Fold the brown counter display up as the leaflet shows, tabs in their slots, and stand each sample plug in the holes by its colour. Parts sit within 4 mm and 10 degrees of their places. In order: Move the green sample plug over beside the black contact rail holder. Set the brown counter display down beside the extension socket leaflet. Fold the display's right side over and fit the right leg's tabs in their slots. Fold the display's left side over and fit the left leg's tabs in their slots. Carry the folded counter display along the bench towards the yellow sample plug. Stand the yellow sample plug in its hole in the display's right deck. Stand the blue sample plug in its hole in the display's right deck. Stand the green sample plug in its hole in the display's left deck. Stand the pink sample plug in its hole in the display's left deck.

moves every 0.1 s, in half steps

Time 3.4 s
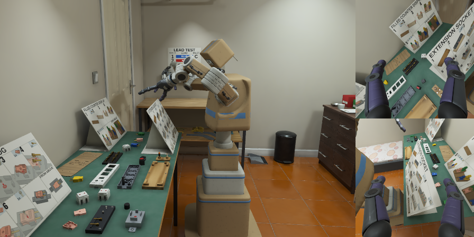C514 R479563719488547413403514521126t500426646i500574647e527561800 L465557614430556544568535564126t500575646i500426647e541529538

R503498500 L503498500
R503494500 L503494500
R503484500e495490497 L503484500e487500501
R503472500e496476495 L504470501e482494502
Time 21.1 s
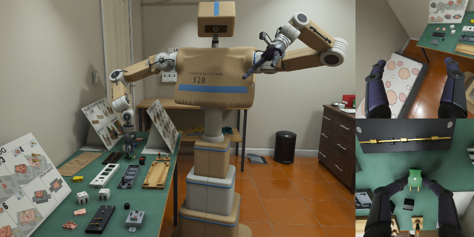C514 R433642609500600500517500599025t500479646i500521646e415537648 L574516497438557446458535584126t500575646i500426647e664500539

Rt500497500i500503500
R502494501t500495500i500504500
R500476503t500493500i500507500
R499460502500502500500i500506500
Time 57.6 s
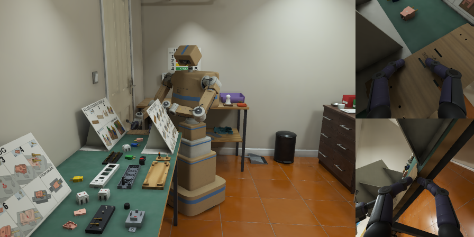C514 R412645753495500400450587502008t500488646i500512647e448619864 L456641726460571441417500556045t500532646i500470647e541610733

R501486491t500505500i500495500
R500484500t500505500i500495500
R502482501i500499500
R503484502t500509495i500485493 Li500499501
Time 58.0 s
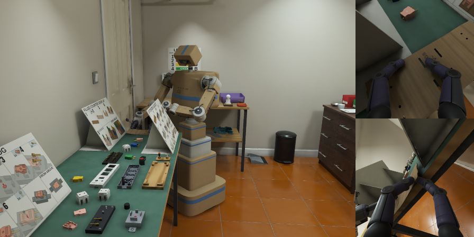C514 R412643752494500400450587503002t500492647i500510647e448619863 L456641726460571441417500556045t500532646i500470647e541610733

R504482501500500503500t500518489i500472483
R504482501501500516500t500524484i500463474
R504484501501500530500t500523486i500465476
R506486502501500537500 Li500498501
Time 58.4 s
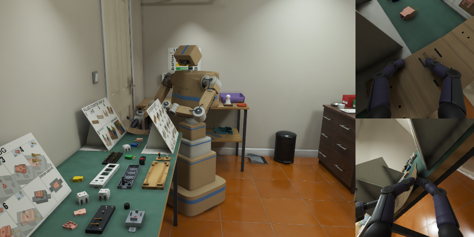C514 R413640752494500400439579504000t500494645i500507646e449620865 L456641726460571441418500557045t500532646i500470647e541610733

R506486502501498540500
R506486502503498541500
R507486500503500541500 Li500498500
R509486501501500540500
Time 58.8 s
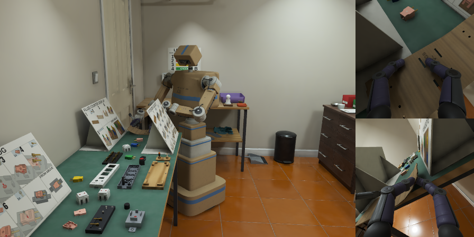C514 R414637752495500400419558505000t500494645i500507646e448620867 L456641726460571441418500557045t500531646i500470647e541610733

R509488501501500540500 Li500497500
R509486501503500541500
R512484501503500541500
R513486502501500540500
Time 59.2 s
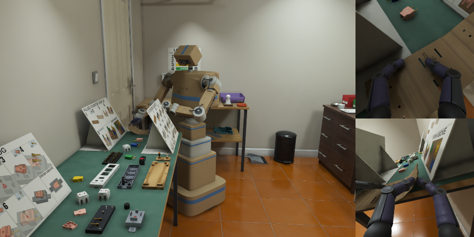C514 R415635752494500400406532505000t500494645i500507646e447621870 L456641726460571442418500557045t500531646i500469646e541610733

R513488502501500540500
R512488501501500540500
R513488499503498541500
R512490501503498541500
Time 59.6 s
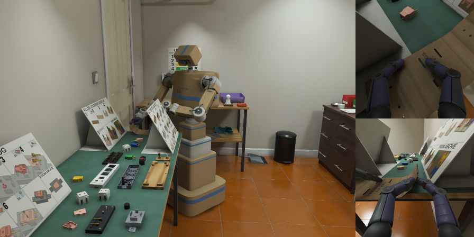C514 R418633752495500400400504505000t500494645i500507646e447621872 L456641726460571442418500557046t500531646i500469646e541610733

R513490502503500541500
R512490501501500540500
R514490500501500540500 Lt500504500i500498501
R512492501501500540500
